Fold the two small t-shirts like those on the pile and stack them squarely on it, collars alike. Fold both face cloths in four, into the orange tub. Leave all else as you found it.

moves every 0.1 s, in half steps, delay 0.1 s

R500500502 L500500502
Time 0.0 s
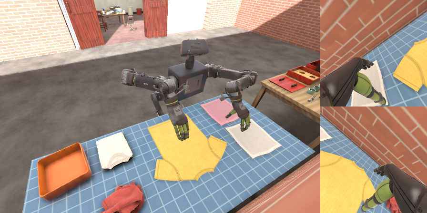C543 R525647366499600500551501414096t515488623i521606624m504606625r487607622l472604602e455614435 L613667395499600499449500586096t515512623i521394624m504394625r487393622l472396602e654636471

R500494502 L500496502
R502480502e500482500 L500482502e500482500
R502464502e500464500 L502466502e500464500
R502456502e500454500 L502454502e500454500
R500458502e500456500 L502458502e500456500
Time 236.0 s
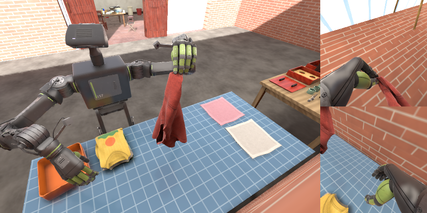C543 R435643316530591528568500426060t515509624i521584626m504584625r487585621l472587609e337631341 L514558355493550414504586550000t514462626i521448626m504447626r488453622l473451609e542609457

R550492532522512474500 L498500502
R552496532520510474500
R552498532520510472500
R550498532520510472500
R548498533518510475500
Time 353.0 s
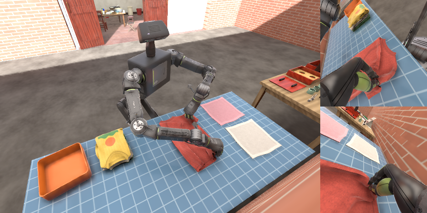C543 R582696366527596500596474512000t515541625i523551626m503549625r487547622l472549610e471654373 L550685427521597514582475552000t515465625i521451625m505450625r487453622l473451609e591641497

R485500496498482486500t504532484 L464492482508508487500
R487502496498482486500 L467502483506508487500e476478453
R487504496498482486500 L467508485506508487500
R487504496498482486500 L469512485506508487500
R487504496498482486500 L469516485506508487500
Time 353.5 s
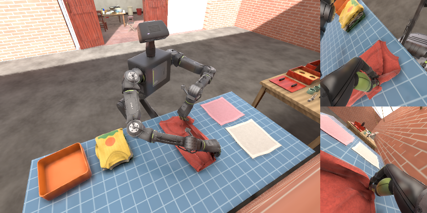C543 R579696365539592504588462528000t515541625i523551626m503549625r487547622l472549610e467659374 L542684422534592519581461544000t515465625i521451625m505450625r487453622l473451609e584636483

R487506496500482488500 L469518487506508487500
R489506496500482488500 L469518487506508487500
R489504496500484486500 L471518487506506487500
R489506496500486488500 L471516487506506487500
R489508496500486490500 L474516488506506487500
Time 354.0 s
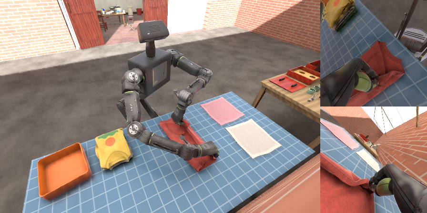C543 R576697363549587511577452541000t515541625i523551626m503549625r487547622l472549610e468664377 L534689418546586522578449536000t515465625i521451625m505450625r487453622l473451609e575635472

R489508496502486489500 L474518488504506487500
R491508497502486489500 L476520488504504487500
R491508497502488489500 L476518490504504487500
R491508497502488489500 L478516491502504489500
R491508497502488489500 L478516491503504491500e464512478
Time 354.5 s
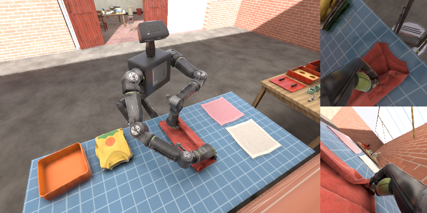C543 R574699362555581519567443549000t515541625i523550626m503549625r487547622l472549610e472666379 L528693414557578524573438529000t515465625i521451625m505450625r487453622l473451609e564635465

R493506497503490491500 L480516491503504491500e464520482
R494506499503494493500 L485514494503504491500e471516487
L492506499e485508492
R498502502500498500500
R501500504
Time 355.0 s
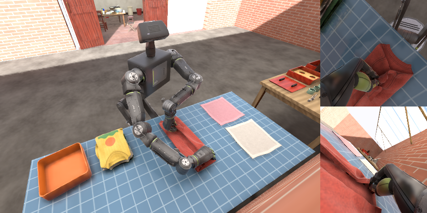C543 R572700361559577524560438551000t515541625i523550626m503549625r487547622l472549610e475666380 L524696412563574524569433526000t515465625i521451625m505450625r487453622l473451609e559638462

L500502502
hold
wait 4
R500498502t504530485i496484492m502493496r500501500l500501500 L500498502t503469486i498516493m499508496r500499500l499499500
R500494502t502514493i498497498m501503499r499508501l498508501 L500496502t502483493i499503498m499498498r500493500l498492501
Rt501492499i499512500m500513500r499518501l498517501 L501496504500498500500t500504499i500486501m499487500r499482501l498480501
